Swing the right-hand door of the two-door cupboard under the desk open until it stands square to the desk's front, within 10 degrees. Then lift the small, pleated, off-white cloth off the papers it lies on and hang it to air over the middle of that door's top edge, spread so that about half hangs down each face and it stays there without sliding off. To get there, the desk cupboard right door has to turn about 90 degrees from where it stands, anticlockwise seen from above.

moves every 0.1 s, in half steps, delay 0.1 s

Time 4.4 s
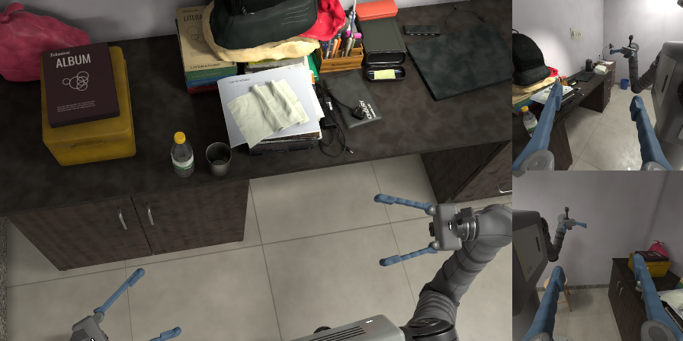C563 R581780356400507497495477597124e639856336 L467783319581507558556518419124e430856255

hold
L498512506500498500500
L495528516497494500493
L487556533494488501500
L482584549489484501495
L477606563489478501500
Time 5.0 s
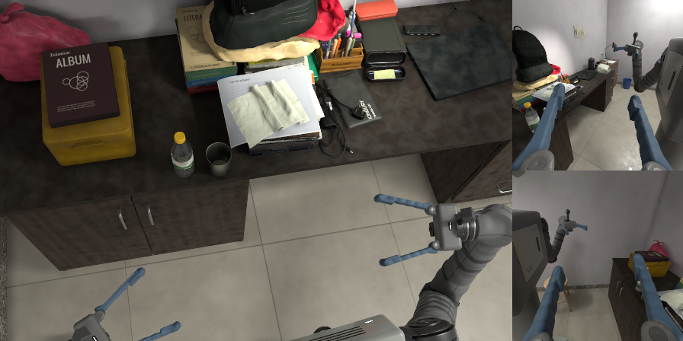C563 R581780356400507497495477597124e639856336 L466788322579508561559517421113e433857252

L473620570486476502495
L472626572485474503500
L471630574485474503495e564518453
L472632575485474503500e563518465
L471632576485472503495e560518475
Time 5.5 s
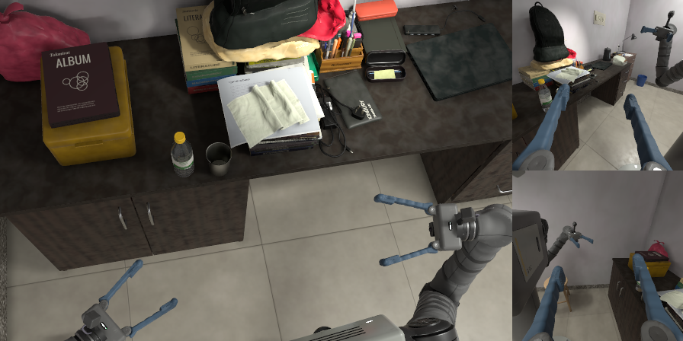C563 R581780356400507497495477597124e639856336 L461812336568514571571510430102e446862241

L471632576485472503500e555516482
L471630576484472505495e550516491
L471630574484472505500e548516500
L471630574485472503495e547518508
L471632574485472503500e548518517
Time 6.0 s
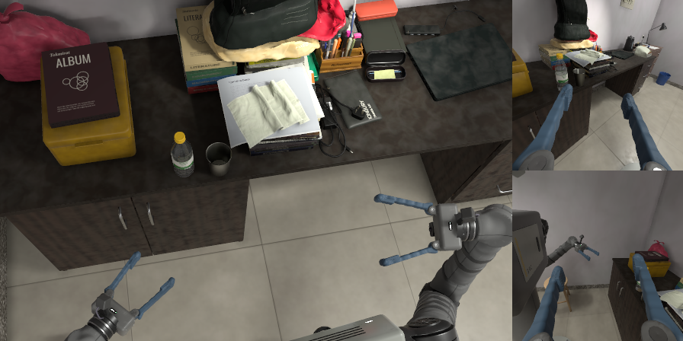C563 R581780356400507497495477597124e639856336 L455838351554523581582505443088e457866238

L472632575485474503495e547520524
L472630575485474503500e546520533
L471630576485474503495e546520538
L471630574485472503500e545520543
L471630574485472503495e548520550
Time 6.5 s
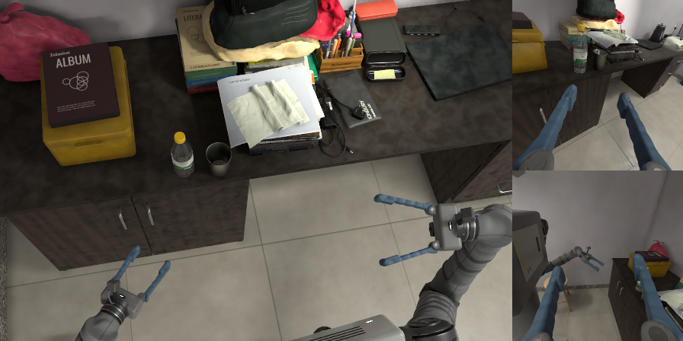C563 R581780356400507497495477597124e639856336 L449864366539532586591502458077e467870243

L471630574485472503500e547518554
L472628575485472503495e545516563
L472630575485474503500e546514568
L472630575483474502495e544512574
L471630574483472502500e543510579
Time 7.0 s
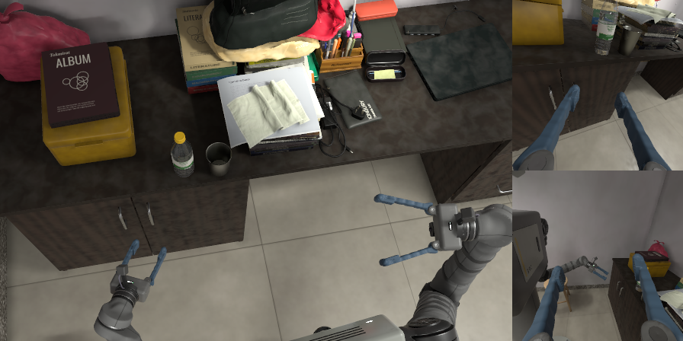C563 R581780356400507497495477597124e639856336 L443890381523541589597500475063e476873254

L471628574485472503496e541506585
L472626572485474503500e537502587
L475622569486474502500e531498590
L476608560488476503500e525496582
L480586548489480501500e519494567
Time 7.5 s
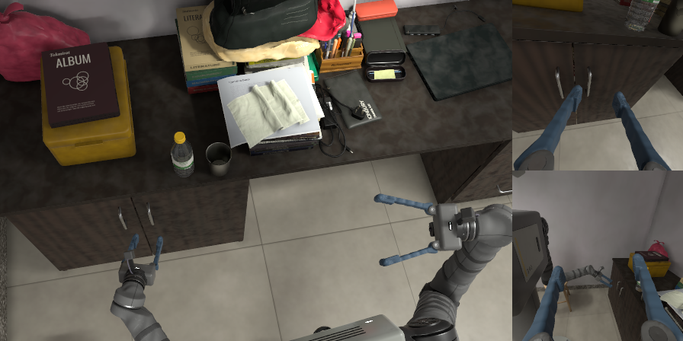C563 R581780356400507497495477597124e639856336 L438916396507549587600499492058e483875271

L487556533e512494547
L492530517494492501497
hold
hold
hold
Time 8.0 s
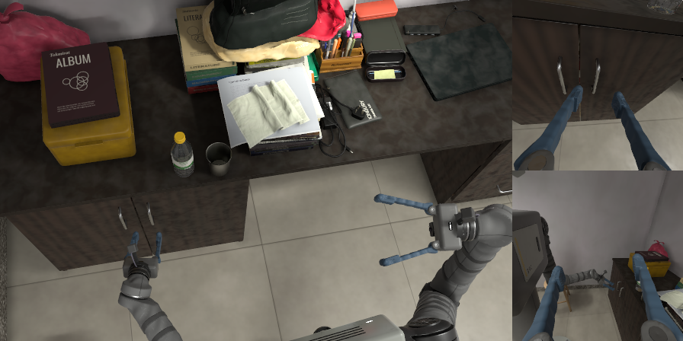C563 R581780356400507497495477597124e639856336 L436925401500553585600500500055e485874280

L500500500500500500500
hold
L500500500
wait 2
L499510514
L498520529500500500495
L498530549
L498538562500500500492
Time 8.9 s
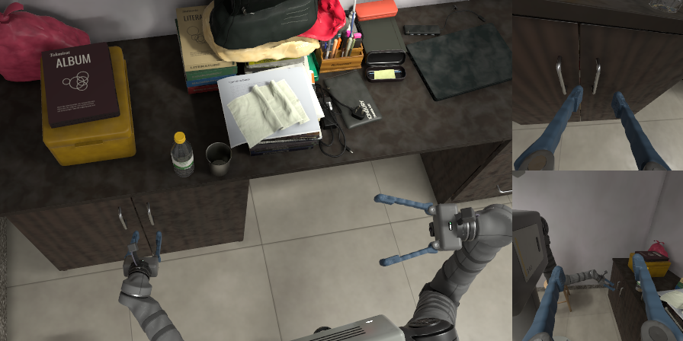C563 R581780356400507497495477597124e639856336 L436926402500553585600500500055e484873282

L499544567
L498546572500500500496
L498546572
L497544569
L499540560
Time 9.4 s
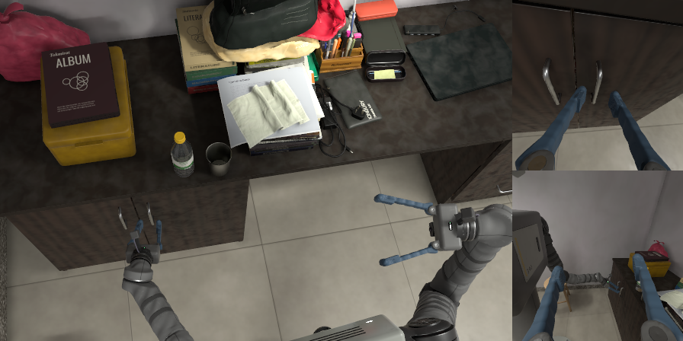C563 R581780356400507497495477597124e639856336 L435935416501553585600500499043e478870295

L498532549
L497522530
L498512516499500502497
hold
L500500503500500500460
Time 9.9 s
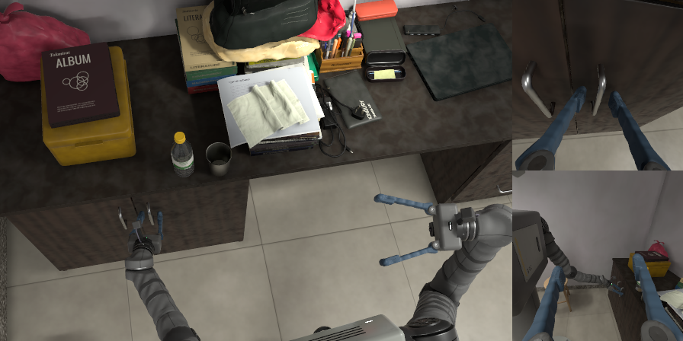C563 R581780356400507497495477597124e639856336 L435941425500553585600500499043e471864307

L502500501500500500460
L500500500500500500475
hold
hold
hold
L505500484500498500500e519510485
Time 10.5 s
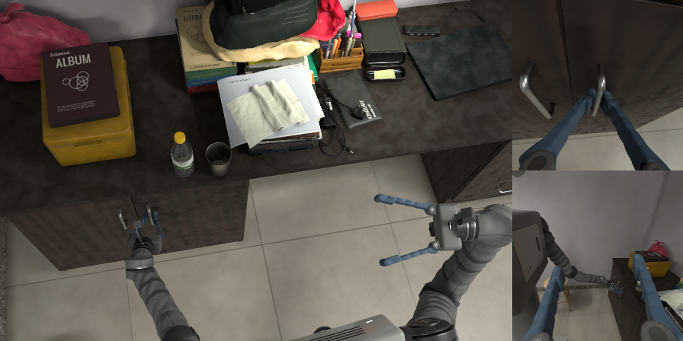C563 R581780356400507497495477597124e639856336 L435941425500553585600500499008e471864308

L511500466e537522463
L523500437500496500500
L535500413498494499500
L546500399500494500500
L554500395500492500500e592532394
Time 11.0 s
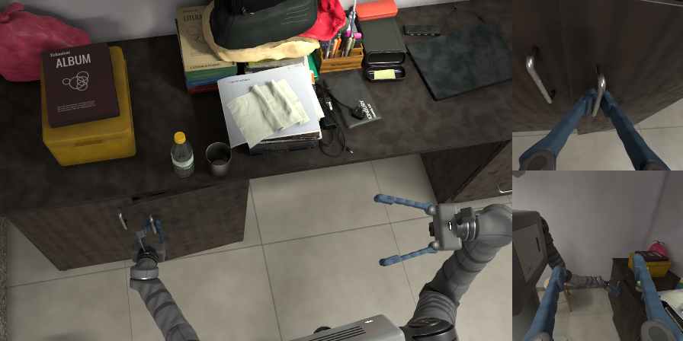C563 R581780356400507497495477597124e639856336 L438941415498553585600500502008e479869299

L561500395500492500500
L567500397500492500500e582516391
L570500403500492500500e563510387
L570500413e546504389
L562500429501496498500e529500406
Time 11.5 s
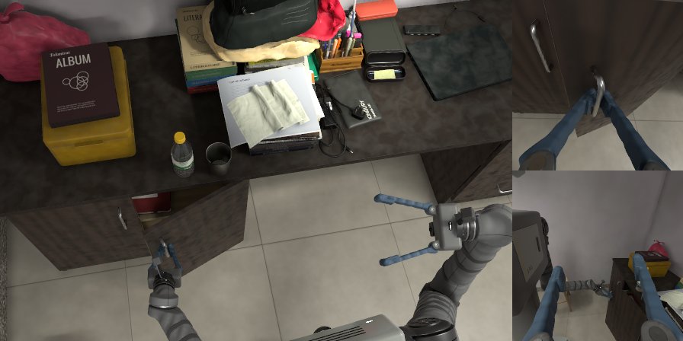C563 R581780356400507497495477597124e639856336 L451941395493553584600501508007e496873277

L549500447500496497518e518498428
L530500468
hold
L505500494500500500500
hold
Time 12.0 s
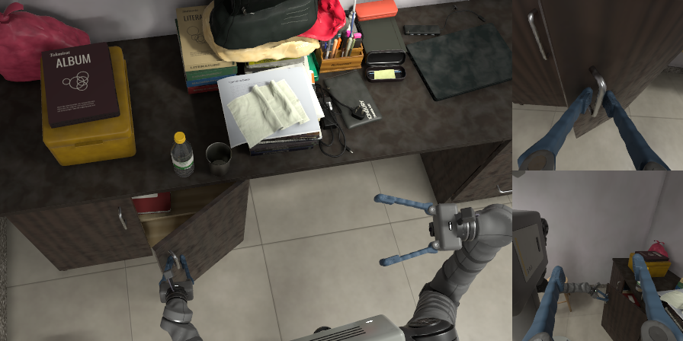C563 R581780356400507497495477597124e639856336 L458941387491553584599500510025e500873264

hold
L502500497
L506500479500504500500
L509500459500506500495
L500498432499514502500
L485492415499522502484
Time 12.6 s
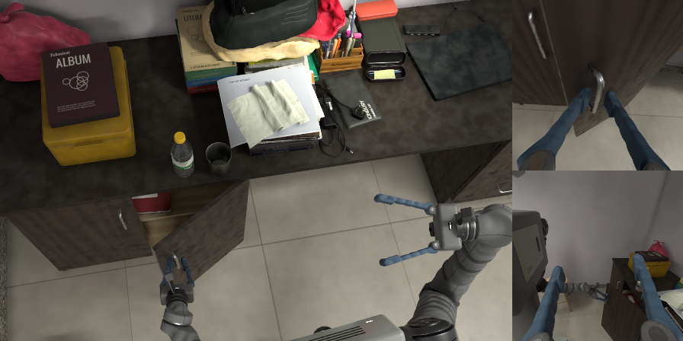C563 R581780356400507497495477597124e639856336 L459941384492553584600500509025e500873261

L452482418497534500500
L425474434496544499490
L407470463496550499500
L405468489496552499500e307474505
L413468524497552500500e324470551
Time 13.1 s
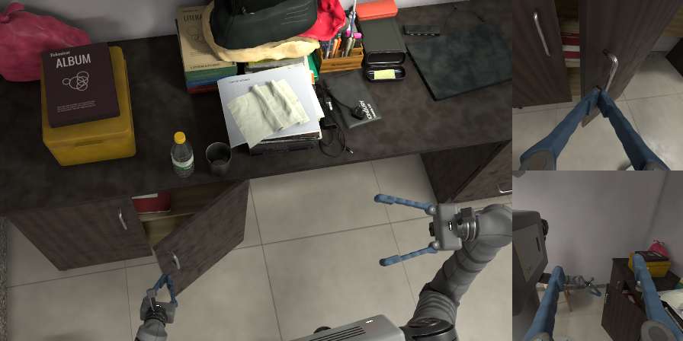C563 R581780356400507497495477597124e639856336 L450938370511555583599501487000e476872245

L422468551497552500500e343468588
L431468573497552500500
L439470585497550500500
L460470588497548500500
L487470586499546502500
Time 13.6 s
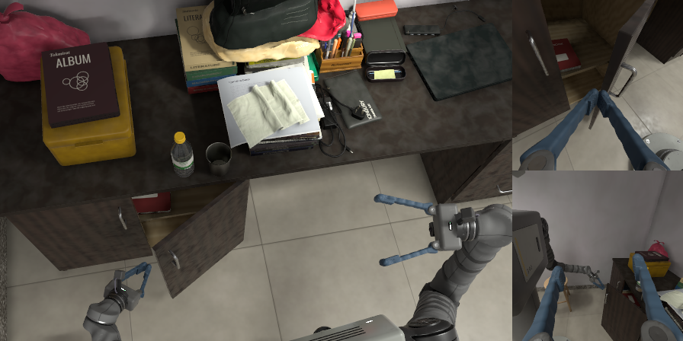C563 R581780356400507497495477597124e639856336 L435932380539557573588500453000e445865262

L520470582499542502500
L548472572499538502500
L576478549499536502500
L592482518499532502500e510496536
L598490475500524500500
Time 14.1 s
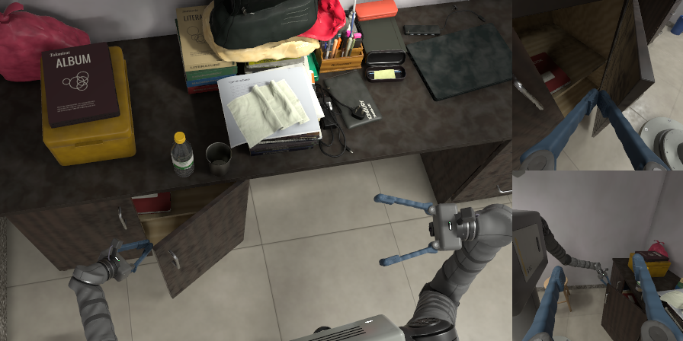C563 R581780356400507497495477597124e639856336 L439927395558557558571500429000e435857288

L598494442500516500500
L598500419500510500500
L596498412500506500500
L600498413501506498500e528526395
L603498416e535522403
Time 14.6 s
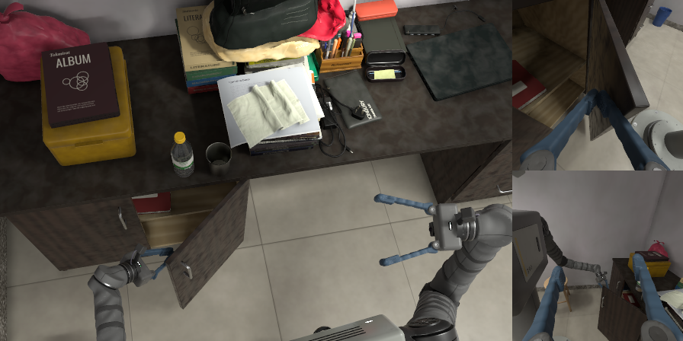C563 R581780356400507497495477597124e639856336 L458925385564558551562501421000e438861276

L608500422500504497500e540520412
L614500429500504497500e541518421
L615500437e544516430
L620498443500504500500e547514440
L621498452500504500500e549514450
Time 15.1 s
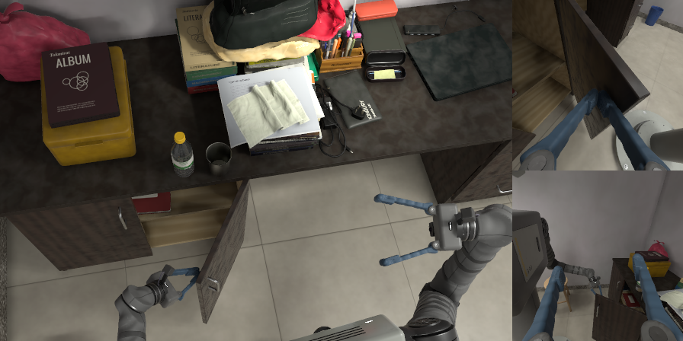C563 R581780356400507497495477597124e639856336 L480925370565558549560500420000e446866258

L620498459500504500500e551514461
L613498469501504498500e549514472
L607498476501504498500e549514480
L595500482e547512488
L587500489498504499500e542512495
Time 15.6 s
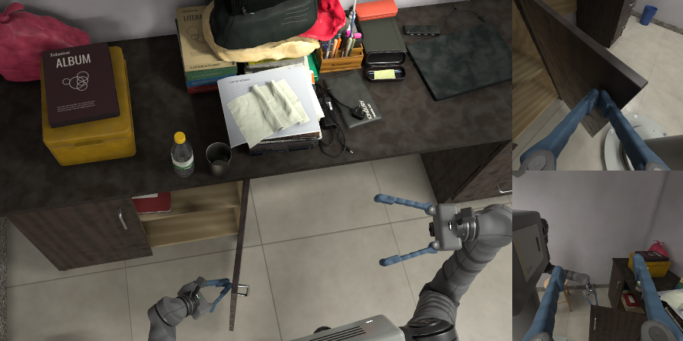C563 R581780356400507497495477597124e639856336 L503925362566558548558501419000e456868250

L577500492
L568500494
L558500497500502500500
L553498500
L547498501
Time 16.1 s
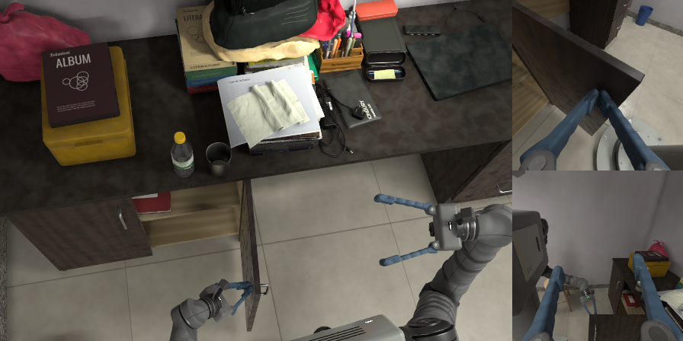C563 R581780356400507497495477597124e639856336 L519925360567558546557500418000e464871249

L542498502
L527500501
L514500501
L506500499
hold
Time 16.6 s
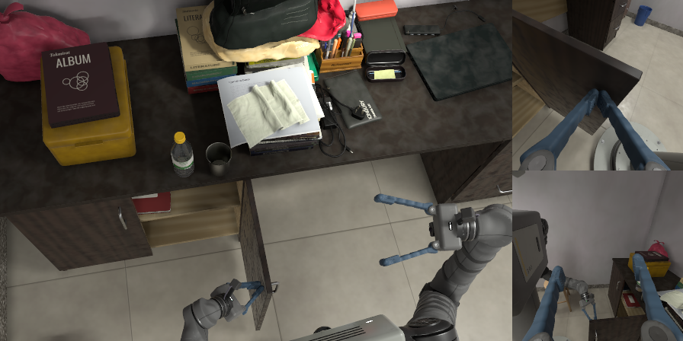C563 R581780356400507497495477597124e639856336 L526925360567558546556500417000e467871250

hold
R495508519498504499500 L488492506
R489518540495510496494 L470480512e484498508
R479532572492518494500 L444464523499500502500e466496514
R472544598489524491490 L427452529498500503500
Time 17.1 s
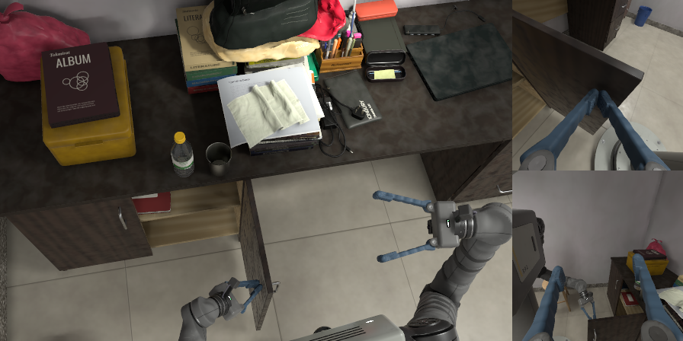C563 R580782360400508500498478598124e640856335 L523923362568558546556500417000e467871250

R468554617487528487500e506502492 L409442536496498505500
R466558628485532486496e504500498 L401436540496498505500
R466560633485534486500e499498504 L397432542496498505500
R466562635485536486495e495498509 L396430543
R466562635485536486500e491496515 L399432543498498503500
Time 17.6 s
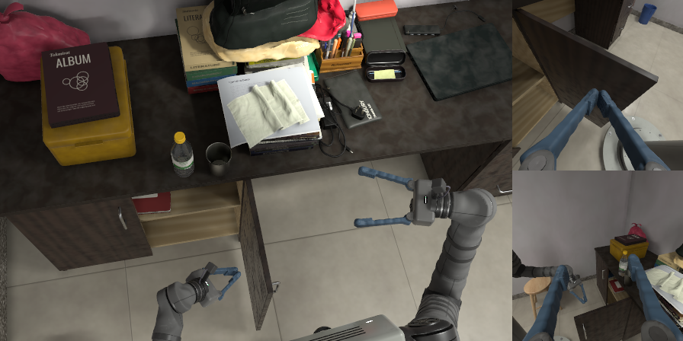C563 R574792384403516517515487598106e640856334 L505912369565561546557500418000e455869255

R466562635485536486496e486494522 L407438539498498503500
R466562635485536486500e481494528 L423448531498498503500
R466562635485536486496e476492532 L442462523
R466562635485536486500e471490538 L463476515
R466560635487536487496e465488541
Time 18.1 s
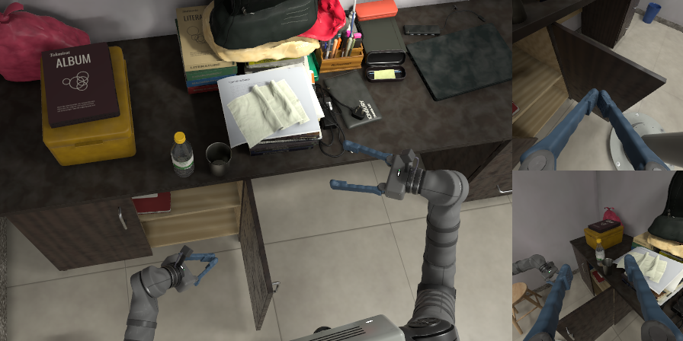C563 R567805410411527537537494593097e637855339 L489901375563563545558500419000e443864262

R466560635487536487500e460486545
R466560635487534487495
R464560634485534486500e475472552
R466562633485536486496e496458555
R467562634485536486500e507446559
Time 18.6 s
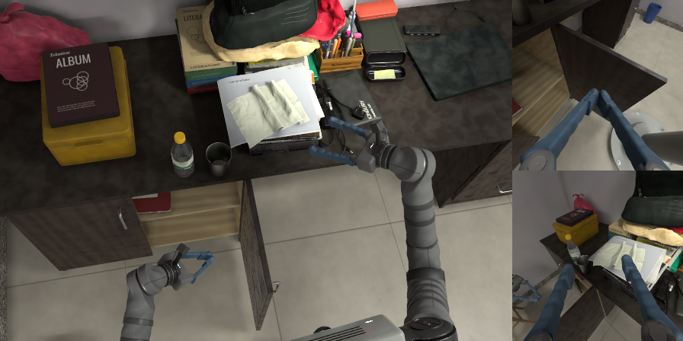C563 R559817437424539552556499583084e631852348 L487900376563563545558500419000e441864263

R467560634485536486496e507436563
R469560635487536487500e497430569
R470560634487536487496e488424571
R471558629487534487500e476420573
R474554622489532489500e466418570
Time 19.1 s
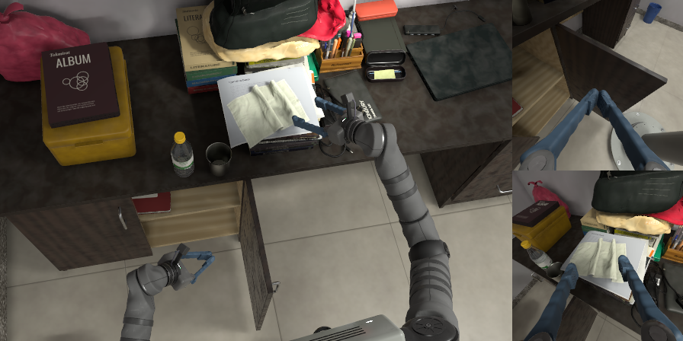C563 R552829464442552563574501567076e631839361 L487900376563563545558500419000e441864263

R480544601490526490500e465428559
R486534577493522492500e469442547
R490518548496514495500
R496508525
hold
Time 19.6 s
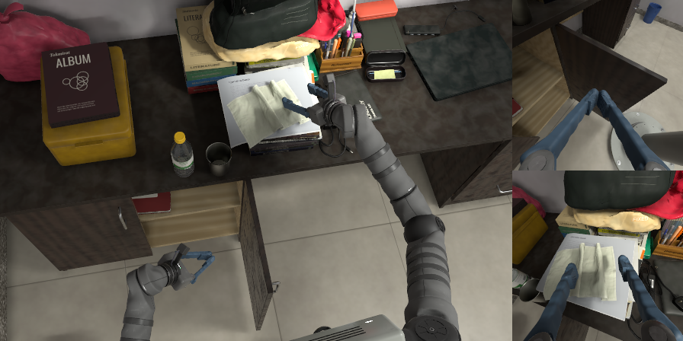C563 R549837481455559567583500556076e624826372 L488900376563563545558500419000e441864263

hold
hold
hold
R494512508500502500492e498494503
R489528517500504500480e494490508
R484548528500508500500e486486512
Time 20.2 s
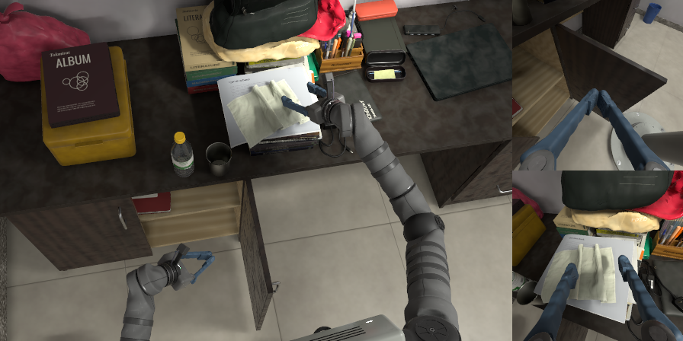C563 R548838482456559568584500554076e624825373 L487900376563563545558500419000e441864263

R480564535500510500475e471494511
R478572538500510500500
R478574538500510500500e451506508
R481568531e456508504
R486560525500506500500e463508502
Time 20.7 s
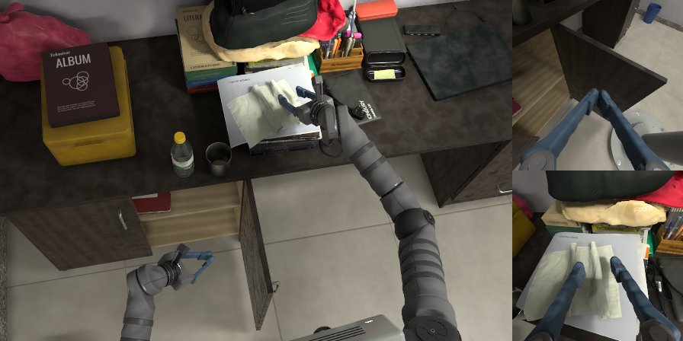C563 R544851489460559570587500549047e618824375 L487900376563563545558500419000e441864263

R491550515
R493542509
R498528506
hold
R499506502500500500497
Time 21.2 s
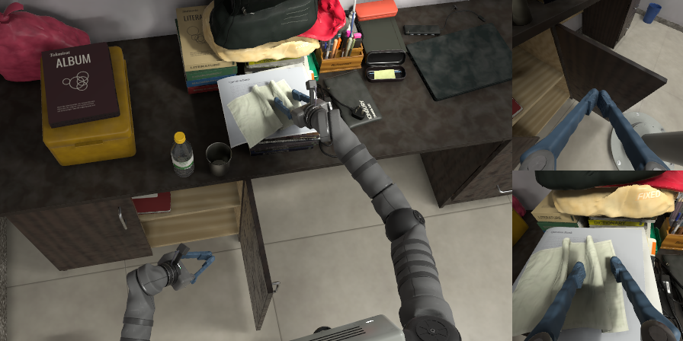C563 R543859492461559571588500548047e612825375 L488900376563563545558500419000e441864263

R499506502500500500490
R500506500500500500490
R500506500500500500490
hold
R500506500498500499490
R500506500498500499490
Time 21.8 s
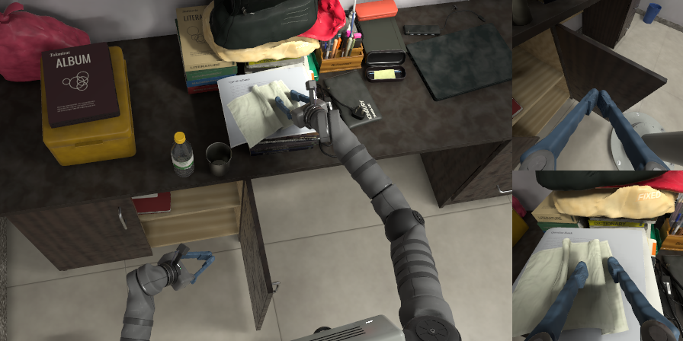C563 R542859492461558571588500548037e612826375 L487900376563563545558500419000e441864263

R500506500498500499490
R501506498500500500490
R503506500500500500490
R503506500500500500490
R503506500498500499490
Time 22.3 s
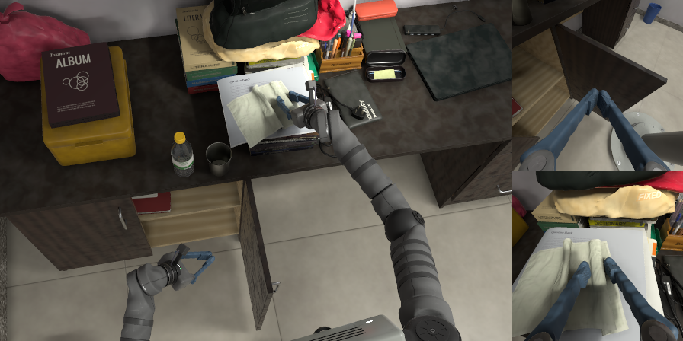C563 R542859492461558571588500548027e612826375 L487900376563563545558500419000e441864263

R503504500498500499490
R500504500498500499491
R500504500500500500494
hold
R500502500499500502495
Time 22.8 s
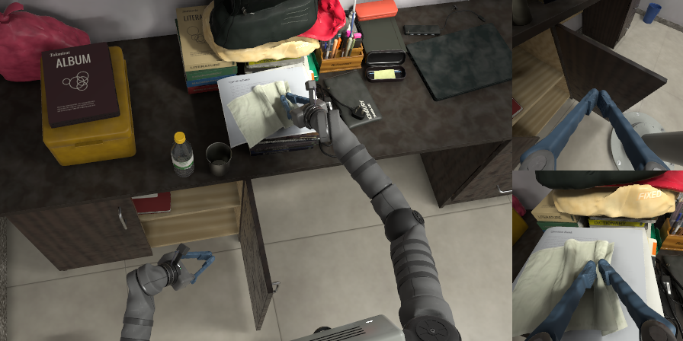C563 R542859492461558571588500548004e612826375 L487900376563563545558500419000e441864263

hold
hold
hold
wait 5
R498484496
R495464491
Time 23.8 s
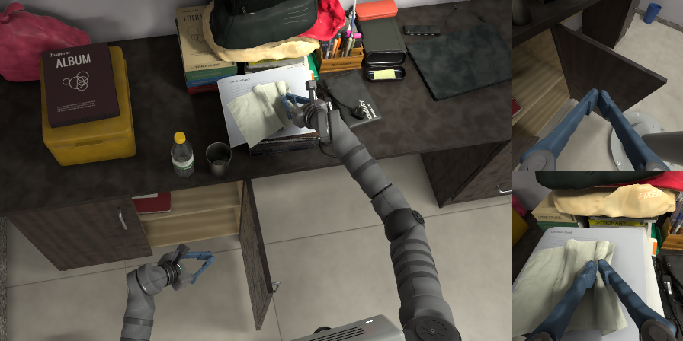C563 R542859492461559571588500548002e612826375 L487900376563563545558500419000e441864263

R488434486e523468513
R483412479e527456518
R482400471497500500500
R481392463492500504500e532440520
R481390450487498507500e538432519
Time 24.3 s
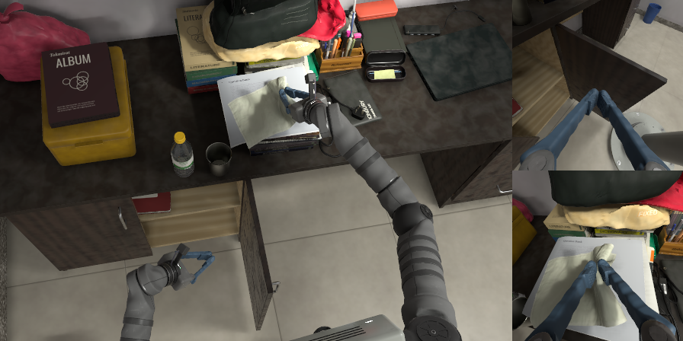C563 R540845488461559571588501548002e616820377 L487900376563563545558500419000e441864263

R481390437481498511500e538432517
R482390425477496513500
R480392418475496516500
R481396417472496516500
R483402421472496516500
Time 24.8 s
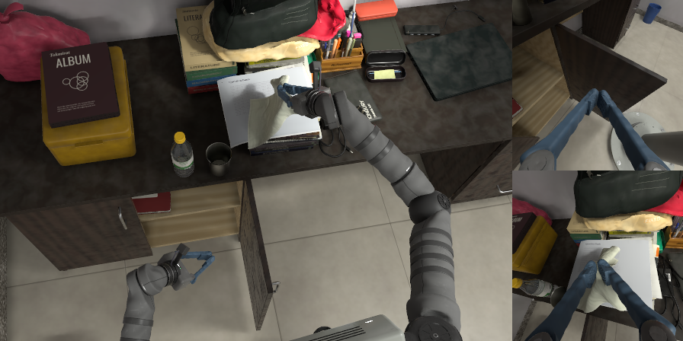C563 R536823475455564563587514548002e623808380 L487900376563563545558500419000e441864263

R485418435476496514500
R488438450481496511500
R493462469
hold
hold
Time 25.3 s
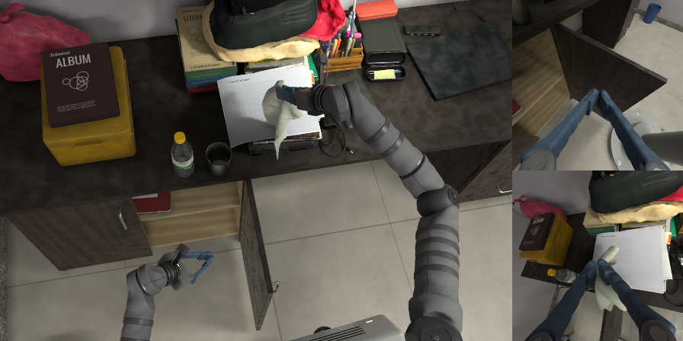C563 R534809464449568553584527547002e626800381 L487900376563563545558500419000e441864263

hold
hold
hold
hold
hold
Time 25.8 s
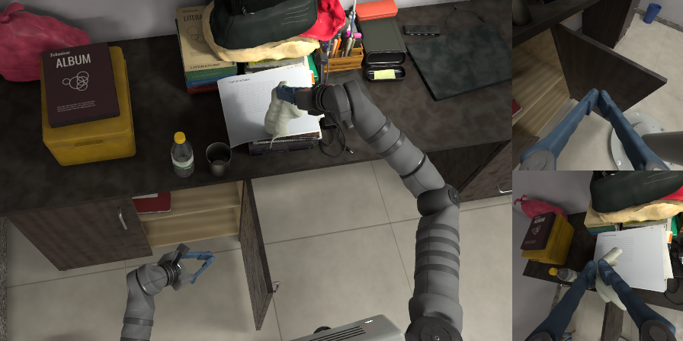C563 R533809464449568553584527547002e626799381 L487900376563563545558500419000e441864263

hold
hold
hold
hold
hold
